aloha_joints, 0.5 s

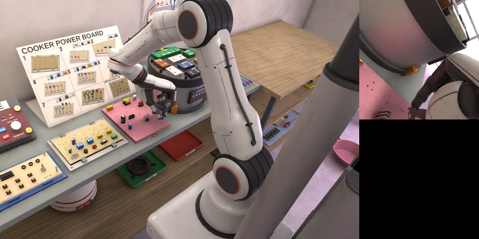R joints 3 31 103 -67 87 81, 516 -168 45, -36 -3 -93, -6 -100 5, 0, tips 22 56 176, 24 76 178, 9 63 91, -14 58 81, -31 59 73. Torso joints 471. Base. Camera -111 488 780, 49 -60 -64, -69 -71 15
[0.049, 0.546, 1.802, -1.172, 1.522, 1.418, 0.00, 0.022, 0.056, 0.176, 0.024, 0.076, 0.178, 0.009, 0.063, 0.091, -0.014, 0.058, 0.081, -0.031, 0.059, 0.073, 0.471, 0.000, 0.000, 0.000]

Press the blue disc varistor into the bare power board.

[0.034, 0.678, 1.501, -1.116, 1.962, 1.388, 0.00, 0.024, 0.070, 0.171, 0.026, 0.063, 0.172, 0.009, 0.063, 0.089, -0.015, 0.062, 0.079, -0.031, 0.060, 0.072, 0.471, 0.000, 0.000, 0.000]
